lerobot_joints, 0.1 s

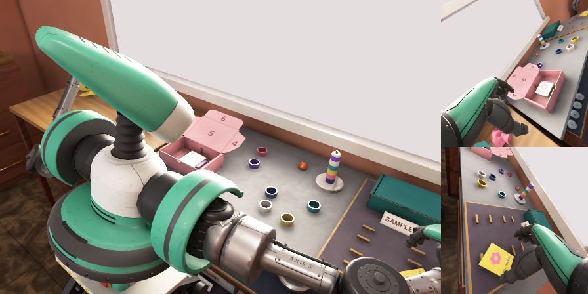R joints 84 86 -74 61 125 -80 -77, 453 -587 911, 0 1 -100, 67 74 0, 90, tips 15 -5 124, 21 99 125, 4 99 125, -12 100 122, -28 99 105. L joints 0 52 55 121 97 -94 -23, 380 402 1043, 22 -15 -96, -79 56 -27, 55, tips 15 1 125, 15 -94 126, 6 -44 75, -10 -40 66, -22 -39 59. Torso joints 203. Base. Camera -261 -506 1590, 65 52 -56, 62 -78 0
{"right_j1.pos": 84.0, "right_j2.pos": 85.8, "right_j3.pos": -74.3, "right_j4.pos": 60.8, "right_j5.pos": 125.4, "right_j6.pos": -79.5, "right_j7.pos": -76.8, "right_grip.pos": 93, "right_thumb_x.pos": 14.9, "right_thumb_y.pos": -5.4, "right_thumb_z.pos": 124.5, "right_index_x.pos": 21.3, "right_index_y.pos": 99.4, "right_index_z.pos": 125.5, "right_middle_x.pos": 4.3, "right_middle_y.pos": 98.8, "right_middle_z.pos": 125.4, "right_ring_x.pos": -12.4, "right_ring_y.pos": 100.3, "right_ring_z.pos": 121.8, "right_little_x.pos": -27.6, "right_little_y.pos": 99.4, "right_little_z.pos": 104.9, "left_j1.pos": -0.5, "left_j2.pos": 52.4, "left_j3.pos": 55.4, "left_j4.pos": 121.1, "left_j5.pos": 96.9, "left_j6.pos": -93.8, "left_j7.pos": -22.9, "left_grip.pos": 57, "left_thumb_x.pos": 14.9, "left_thumb_y.pos": 1.1, "left_thumb_z.pos": 124.6, "left_index_x.pos": 15.2, "left_index_y.pos": -93.8, "left_index_z.pos": 125.5, "left_middle_x.pos": 6.1, "left_middle_y.pos": -43.8, "left_middle_z.pos": 74.7, "left_ring_x.pos": -9.8, "left_ring_y.pos": -40.2, "left_ring_z.pos": 66.1, "left_little_x.pos": -21.7, "left_little_y.pos": -38.6, "left_little_z.pos": 59.1, "t1.pos": 202.7, "forward.pos": 0.0, "left.pos": 0.0, "turn_left.pos": 0.0}

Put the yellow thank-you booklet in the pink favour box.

{"right_j1.pos": 79.3, "right_j2.pos": 85.6, "right_j3.pos": -76.2, "right_j4.pos": 60.8, "right_j5.pos": 129.1, "right_j6.pos": -74.8, "right_j7.pos": -80.5, "right_grip.pos": 93, "right_thumb_x.pos": 15.0, "right_thumb_y.pos": -5.3, "right_thumb_z.pos": 124.5, "right_index_x.pos": 21.3, "right_index_y.pos": 98.7, "right_index_z.pos": 125.5, "right_middle_x.pos": 4.3, "right_middle_y.pos": 98.3, "right_middle_z.pos": 125.3, "right_ring_x.pos": -12.4, "right_ring_y.pos": 100.3, "right_ring_z.pos": 121.8, "right_little_x.pos": -27.5, "right_little_y.pos": 99.6, "right_little_z.pos": 105.0, "left_j1.pos": -0.5, "left_j2.pos": 52.4, "left_j3.pos": 55.4, "left_j4.pos": 121.1, "left_j5.pos": 96.9, "left_j6.pos": -93.8, "left_j7.pos": -22.9, "left_grip.pos": 57, "left_thumb_x.pos": 15.0, "left_thumb_y.pos": 0.3, "left_thumb_z.pos": 124.5, "left_index_x.pos": 15.3, "left_index_y.pos": -94.0, "left_index_z.pos": 125.5, "left_middle_x.pos": 6.1, "left_middle_y.pos": -43.8, "left_middle_z.pos": 74.6, "left_ring_x.pos": -9.8, "left_ring_y.pos": -40.1, "left_ring_z.pos": 66.2, "left_little_x.pos": -21.5, "left_little_y.pos": -38.6, "left_little_z.pos": 59.2, "t1.pos": 202.6, "forward.pos": 0.1, "left.pos": -0.2, "turn_left.pos": 0.0}
